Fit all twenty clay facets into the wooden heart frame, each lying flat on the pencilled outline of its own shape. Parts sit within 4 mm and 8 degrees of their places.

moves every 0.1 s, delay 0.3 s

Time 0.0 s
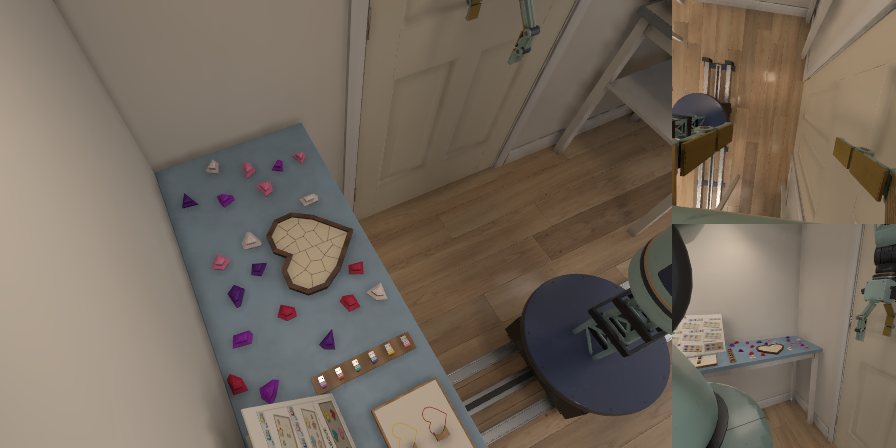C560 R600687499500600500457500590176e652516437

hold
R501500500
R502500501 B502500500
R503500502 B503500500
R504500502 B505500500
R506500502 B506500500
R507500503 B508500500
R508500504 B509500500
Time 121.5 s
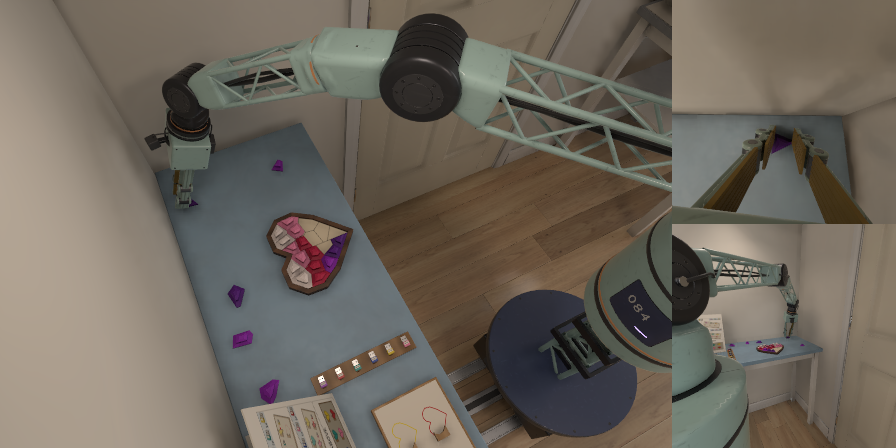C560 R400737411467594489469500595025e533616387

R500498500
R500489500
R502478500500501500500
R511475497500507500500
R522481494500513499500
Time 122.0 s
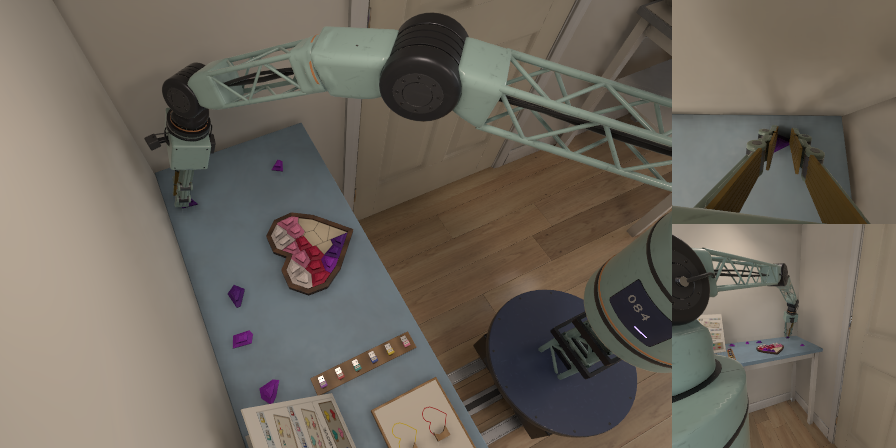C560 R400734411467594489469500595025e534614387

R531490492501517499500
R537496491501519498500
R539499489500521497500
R537498489500521497500
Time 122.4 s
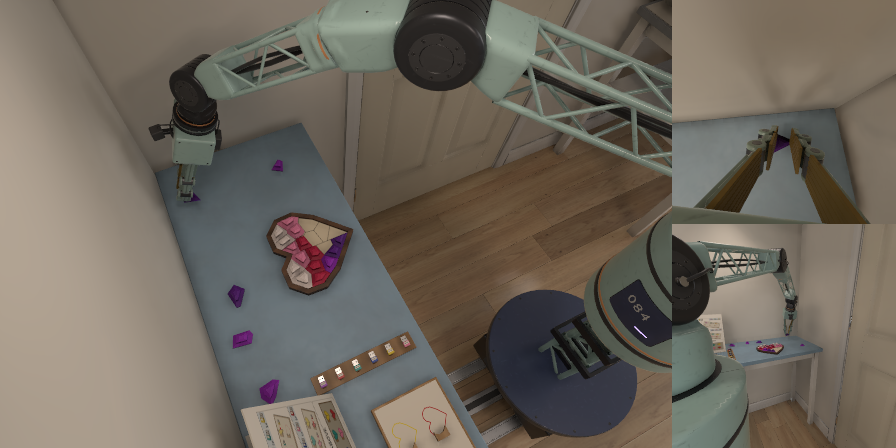C560 R409728409464593495487500599025e538591384

R535497490500520496500
R534497491500519496500
R533496491500519496500
R532496491500519497500
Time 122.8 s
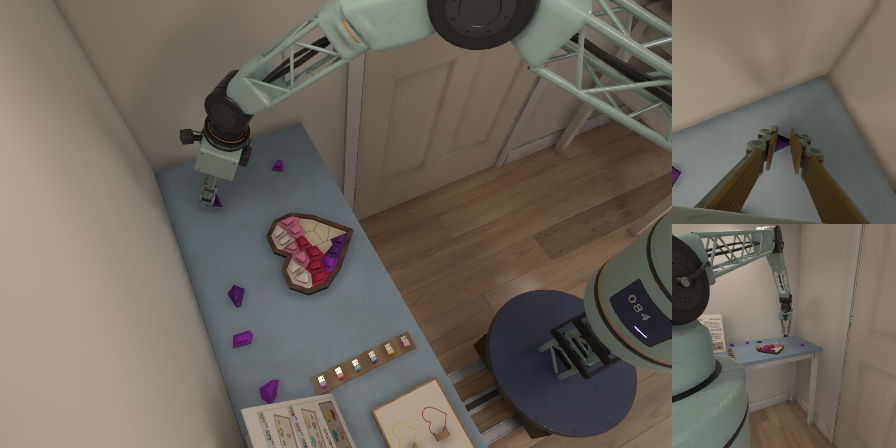C560 R428727405464593507522501598025e544572377

R530497492501518497500
R530498493501518497500
R530499493501519498500
R531499493500519498500
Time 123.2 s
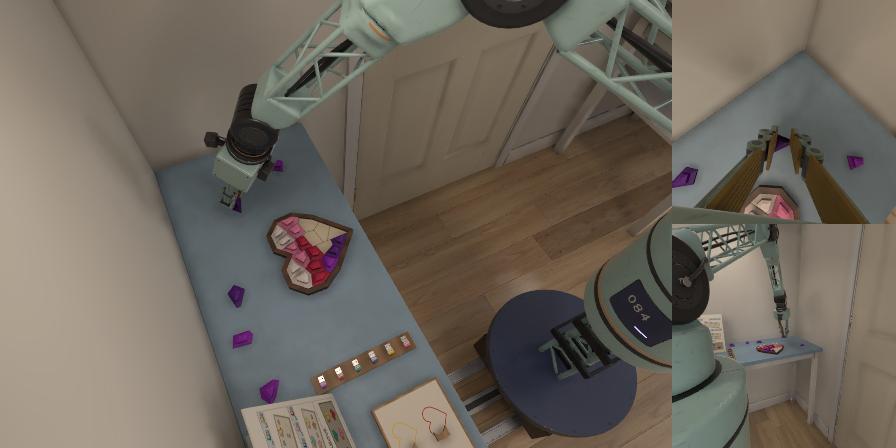C560 R442725401468593516548501588025e548561371

R531499493500519498500
R532500493501519497500
R534501492501521497500
R537502492501523498500
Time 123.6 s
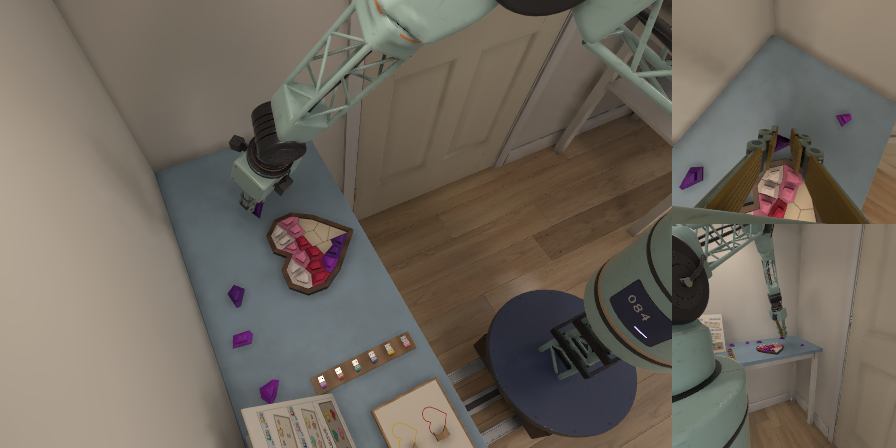C560 R454724398473594522568502573025e551554365

R540502492501525498500
R545504490500527498500
R549505489500530497500
R552506490500532497500
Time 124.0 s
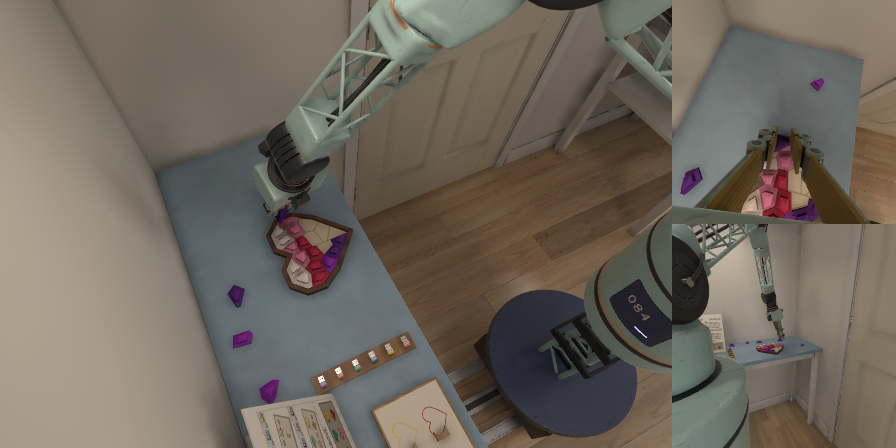C560 R473725394484594530591502542025e553549359

R551507490500532497500
R540507492501525497500
R526506495500516497500
R512509499500509497500
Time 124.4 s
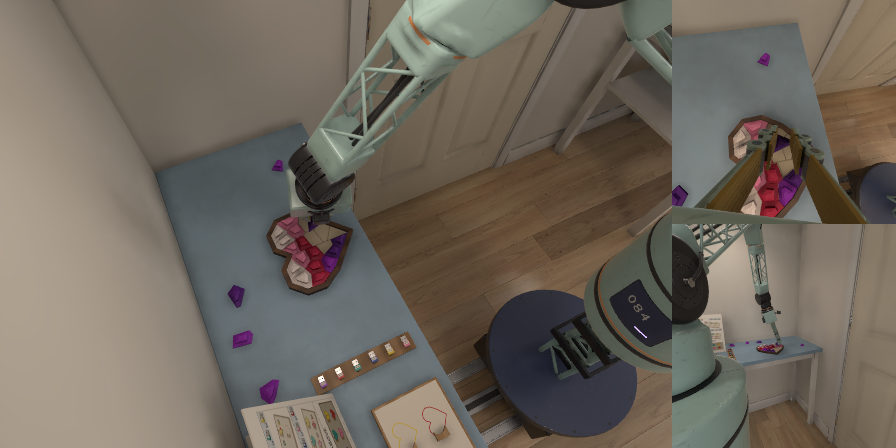C560 R496727389498594534600503498025e555545354

R503511501
R499509501
R499505501
hold
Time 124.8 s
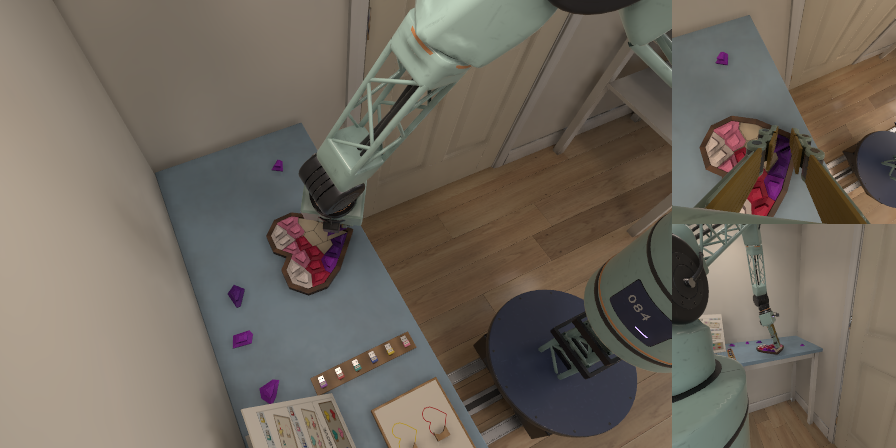C560 R501731388505594534599500487025e553547354

hold
hold
R499504500
R500509500
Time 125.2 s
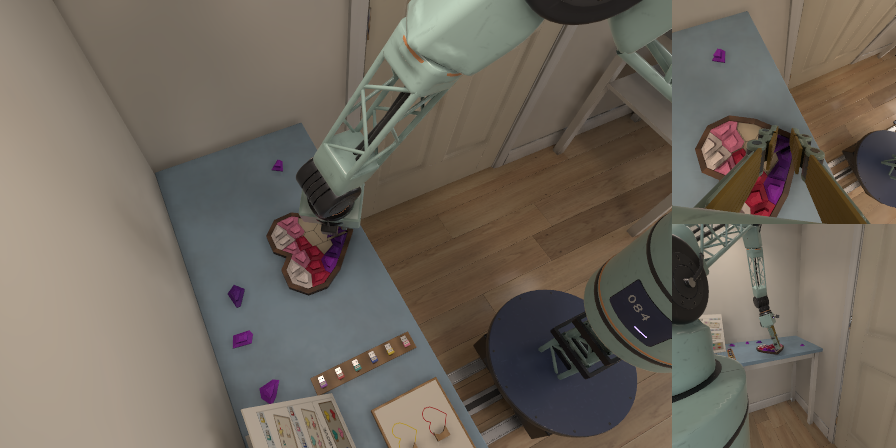C560 R501732388505594534599500487025e553549354

R501509500
R503505500
hold
R501501501
hold
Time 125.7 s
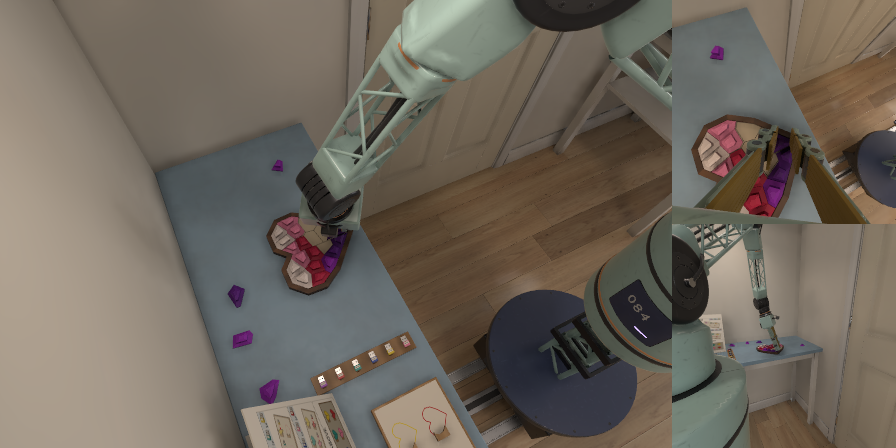C560 R501735388505594534599500487025e551551354

R500501500
R500501500500500500510
R500501500500500500505
hold
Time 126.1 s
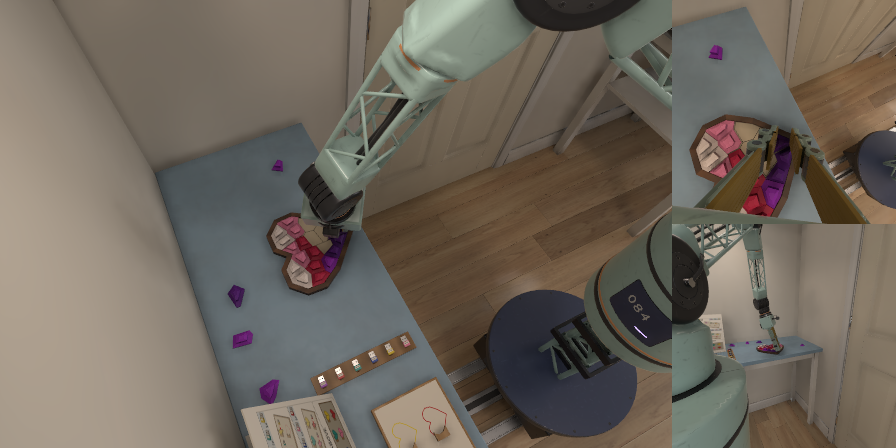C560 R501735389505594534599500487025e551551354

hold
hold
hold
R500498500
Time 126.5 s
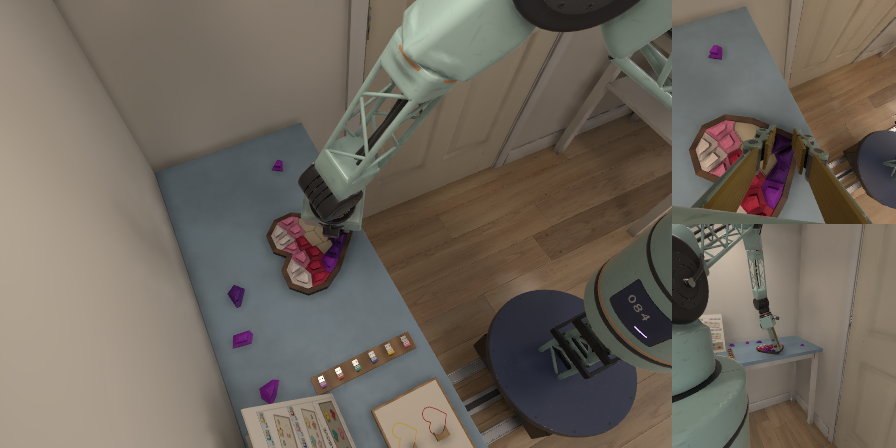C560 R501735389505594534599500487030e551551354

R500489500
R499480499
R492482495499497500500
R483490490498494500503
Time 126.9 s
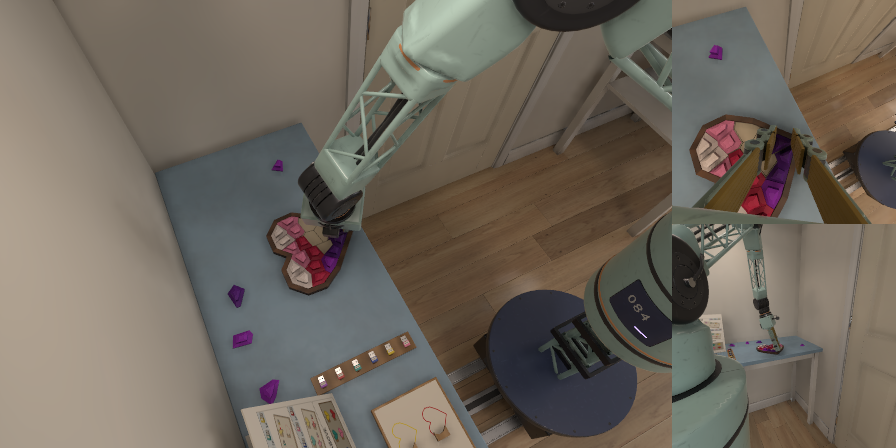C560 R501733389504594534599500487030e552549354

R471494483497490500500
R462491478497487500500
R459490476496486500500
R458493476495485500500
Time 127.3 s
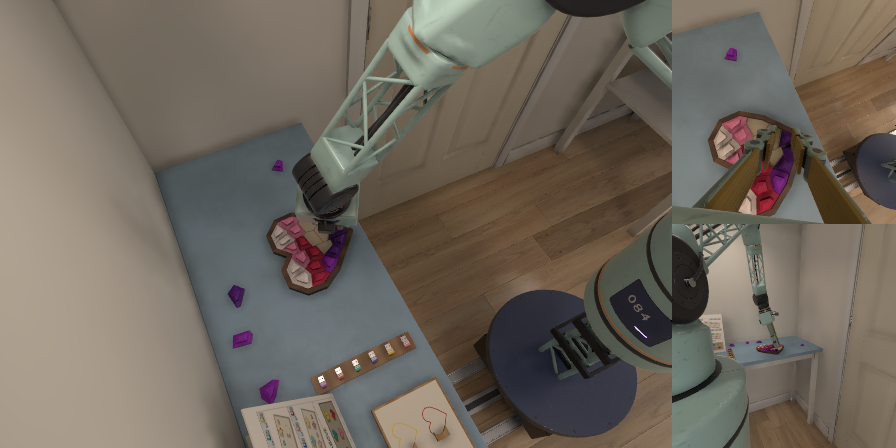C560 R492727383500595531600500499033e554546352

R458495476495485500500
R458496475496485501500
R458499476496485501500
R458502477495485501500
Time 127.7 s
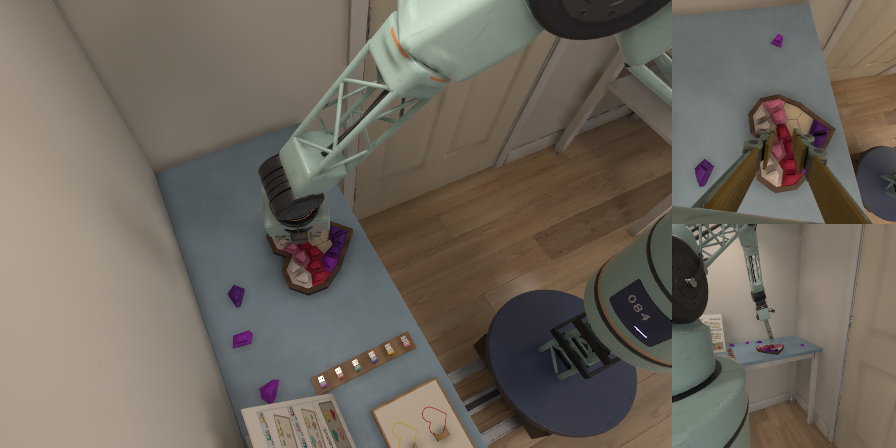C560 R476724373497597526598498518033e551550347

R457504477495485500500
R458505476495485500500
R458508476495485501500
R461510478496486501500
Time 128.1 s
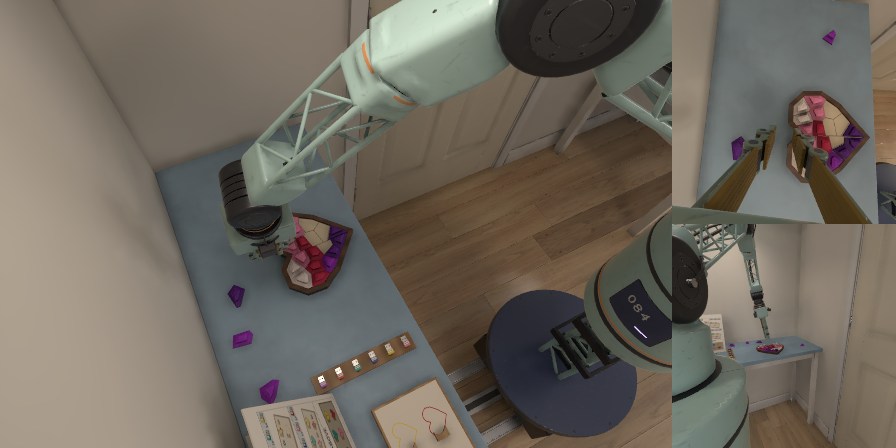C560 R457724362494598519592498540033e546558344

R469508483497489501500
R479506489498493501500
R490507496498497502500
R497510499
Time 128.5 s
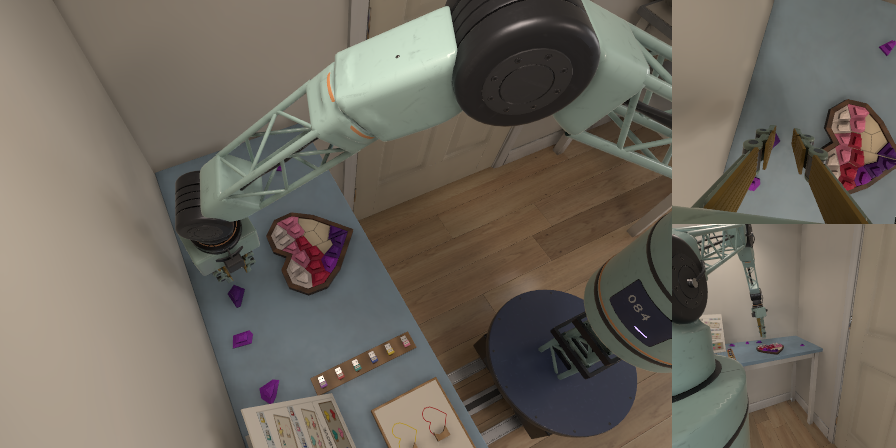C560 R441727352494599513582498557033e540571341

R501510501
R500505501
R500501501
hold
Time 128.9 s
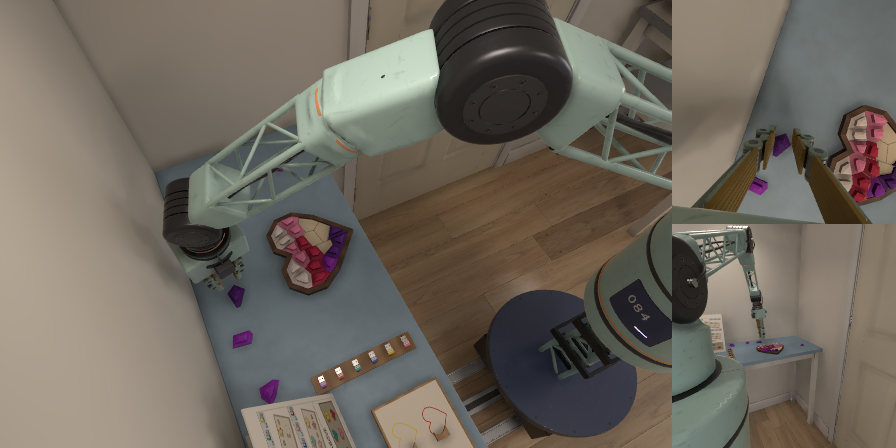C560 R439731351492599511580499560033e538574341

R500500500
hold
R501501499
R505506493
